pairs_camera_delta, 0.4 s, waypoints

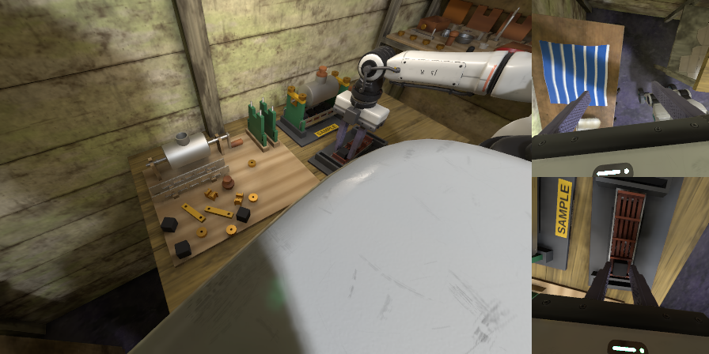R 245 -84 683, 0 64 77, 66 58 -48, 38. L -561 218 124, 0 64 77, 69 -55 46, 128. Base. Head -46 50. Camera 529, 0 -64 -77

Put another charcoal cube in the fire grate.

R: position x=-47 y=+2 z=-48 rotation rx=+0.1 ry=-2.7 rz=-3.1 grip=+7 | L: position x=+0 y=+0 z=+0 | base forward=+0 left=+0 turn_left=+0.0
